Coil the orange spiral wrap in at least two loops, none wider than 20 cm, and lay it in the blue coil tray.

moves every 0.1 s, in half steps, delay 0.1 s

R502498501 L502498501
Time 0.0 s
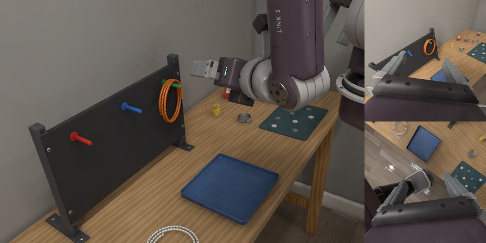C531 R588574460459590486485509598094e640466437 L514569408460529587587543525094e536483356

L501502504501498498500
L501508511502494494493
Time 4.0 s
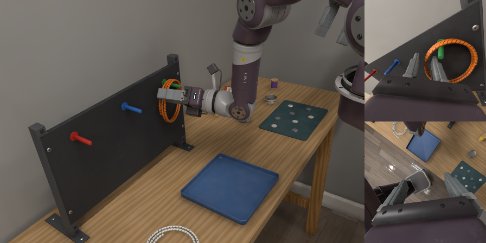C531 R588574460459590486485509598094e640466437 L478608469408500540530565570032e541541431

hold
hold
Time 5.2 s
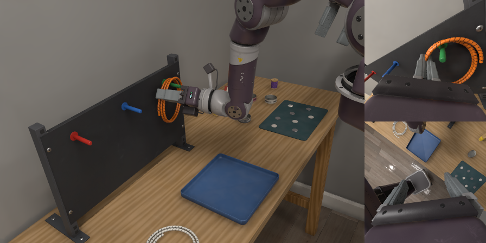C531 R588574460459590486485509598094e640466437 L476608469408500540531565570006e539542430

L503498499
hold
hold
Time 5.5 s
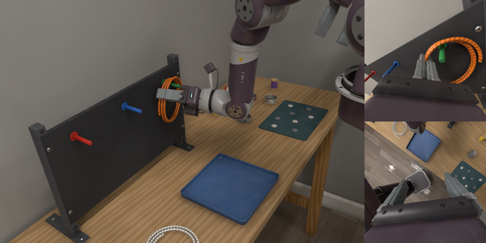C531 R588574460459590486485509598094e640466437 L477608469408500540531565570006e540541430

hold
hold
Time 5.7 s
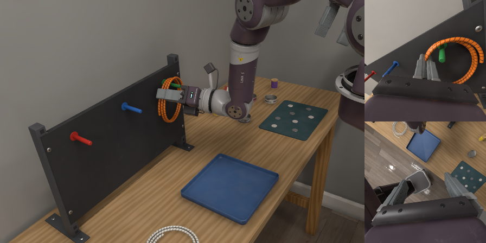C531 R588574460459590486485509598094e640466437 L477608469408500540531565570006e540542430

L508484494
L516472488
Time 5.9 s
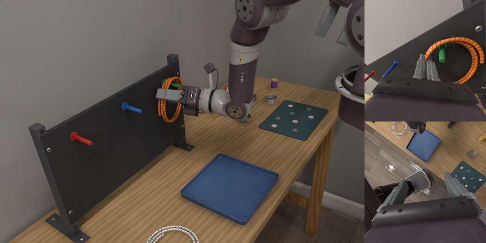C531 R588574460459590486485509598094e640466437 L477608469408500540531565570006e540542430

L536474474
L553484460500498500500
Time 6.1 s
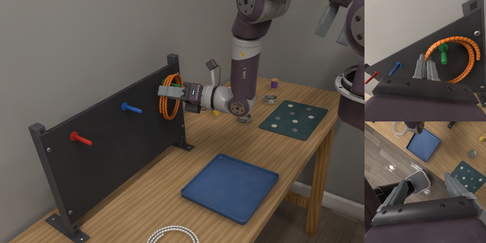C531 R588574460459590486485509598094e640466437 L479605467409500540531564570006e540538430

L560494458497500497500
L554504463492502493500
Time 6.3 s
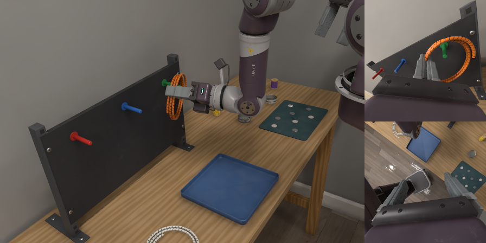C531 R588574460459590486485509598094e640466437 L485603463408502540532565569006e543535430

L540514475483506488500
L528520486474510483500
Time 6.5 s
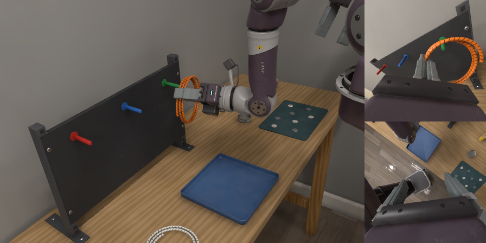C531 R588574460459590486485509598094e640466437 L491604459409507541535566566006e546533430

L521522492471512480500
L519522493473512481500
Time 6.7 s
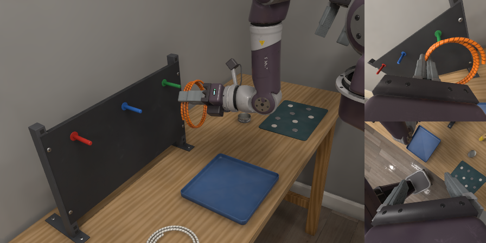C531 R588574460459590485485509598094e640466437 L493607458412517544542571557006e546530429

L516524495473512481500
L516524497470514482500
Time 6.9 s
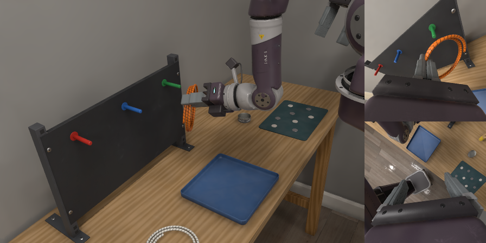C531 R588574460459590486485509598094e640466437 L495610457415528546549573547006e546526429

L516524497470516482500
L515524499472518483500
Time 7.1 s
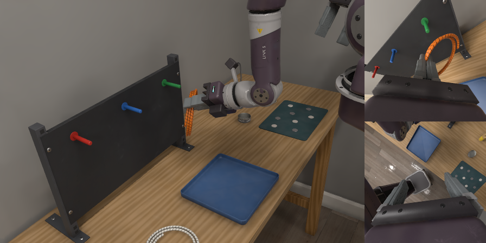C531 R588574460459590486485509598094e640466437 L497613457420538546556574536006e545522428

L515524499474518483500
L516524497474518483500
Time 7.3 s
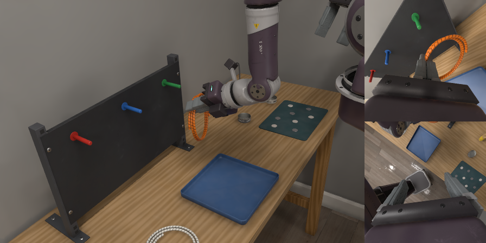C531 R588574460459590486485509598094e640466437 L498616457426548547563574524006e544519427

L516524497474520483500
L516524495473522485500
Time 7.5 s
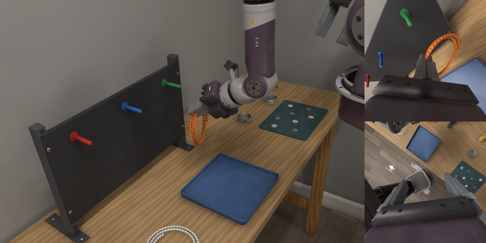C531 R588574460459590486485509598094e640466437 L500618457432557547569572512006e542517426

L518522495473522485500
L518522495475522486500
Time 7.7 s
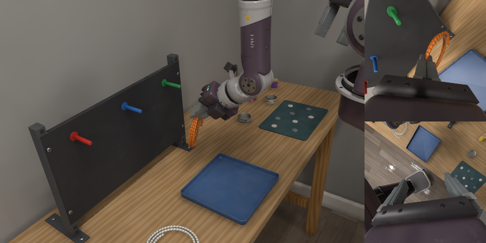C531 R588574460459590486485509598094e640466437 L501621456439565546573569499006e541515425

L516522497476524488500
L516522497476524488500
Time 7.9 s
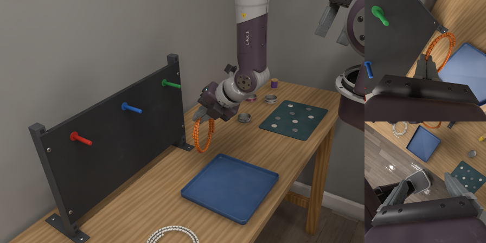C531 R588574460459590486485509598094e640466437 L503624456446572544575564486006e539514424

L516520497476526490500
L516520495476526490500
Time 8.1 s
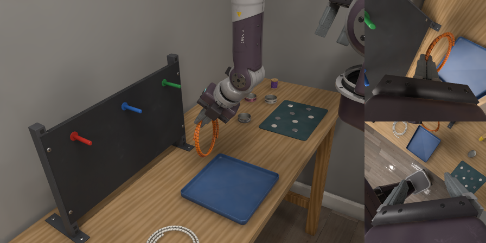C531 R588574460459590486485509598094e640466437 L505626456453578542576560474006e538513424

L516518495476526490500
L516518495478528491500
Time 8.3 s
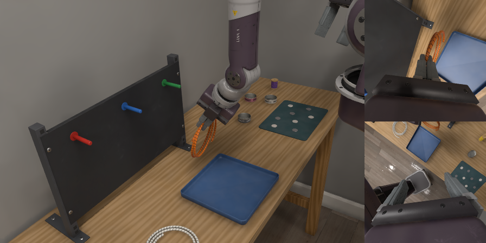C531 R588574460459590486485509598094e640466437 L506628455458582540575556464006e537512424

L514518496478528491500
L514518494480528491500
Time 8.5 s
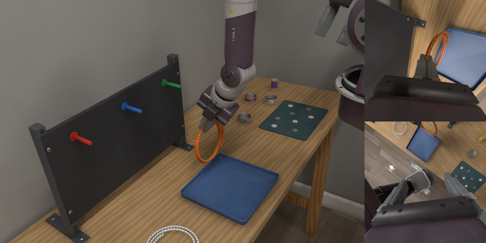C531 R588574460459590486485509598094e640466437 L508631455467588535571548448006e535512424

L514516496481526494500
L512514495483524495500
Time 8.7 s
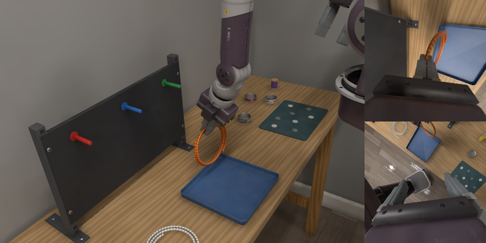C531 R588574460459590486485509598094e640466437 L509633454473591532566541438006e534513424

L509510497487518496500
L508506496492512498500
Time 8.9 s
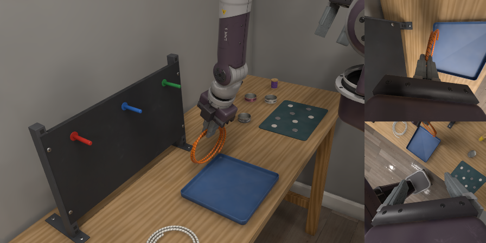C531 R588574460459590486485509598094e640466437 L510635454477593528561536430006e534513425

L505502497496506499500
L503498499
